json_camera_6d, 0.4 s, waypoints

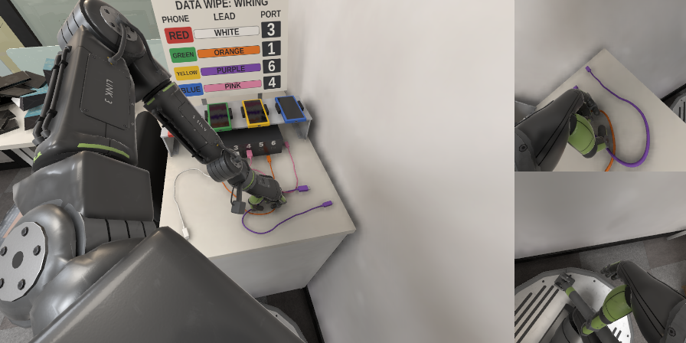R 190 801 662, -39 18 90, 71 68 17, 96, tips 15 -12 123, 21 106 124, 4 106 125, -13 107 122, -28 104 102. L 29 113 630, -1 66 75, -99 12 -12, 10, tips 17 -29 107, 18 -64 107, 6 -44 74, -10 -40 66, -21 -39 60. Base. Head 37 50. Camera 1433, 0 -64 -77
{"right": {"position": [0.190, 0.801, 0.662], "rotation": [0.588, -0.708, 0.391, 0.711, 0.683, 0.168], "gripper": 0.096, "thumb": [0.015, -0.012, 0.123], "index": [0.021, 0.106, 0.124], "middle": [0.004, 0.106, 0.125], "ring": [-0.013, 0.107, 0.122], "little": [-0.028, 0.104, 0.102]}, "left": {"position": [0.029, 0.113, 0.630], "rotation": [0.172, 0.742, -0.647, -0.985, 0.123, -0.120], "gripper": 0.010, "thumb": [0.017, -0.029, 0.107], "index": [0.018, -0.064, 0.107], "middle": [0.006, -0.044, 0.074], "ring": [-0.010, -0.040, 0.066], "little": [-0.021, -0.039, 0.060]}, "base": [0.000, 0.000, 0.000], "head": [0.639, 0.873]}

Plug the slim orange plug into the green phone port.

{"right": {"position": [0.190, 0.801, 0.662], "rotation": [0.588, -0.708, 0.390, 0.710, 0.683, 0.170], "gripper": 0.096, "thumb": [0.015, -0.012, 0.123], "index": [0.021, 0.106, 0.124], "middle": [0.004, 0.106, 0.125], "ring": [-0.013, 0.107, 0.122], "little": [-0.028, 0.104, 0.102]}, "left": {"position": [0.034, 0.139, 0.609], "rotation": [0.171, 0.742, -0.648, -0.985, 0.121, -0.122], "gripper": 0.010, "thumb": [0.018, -0.029, 0.107], "index": [0.017, -0.065, 0.108], "middle": [0.006, -0.044, 0.074], "ring": [-0.010, -0.040, 0.066], "little": [-0.021, -0.039, 0.060]}, "base": [0.000, 0.000, 0.000], "head": [0.638, 0.873]}
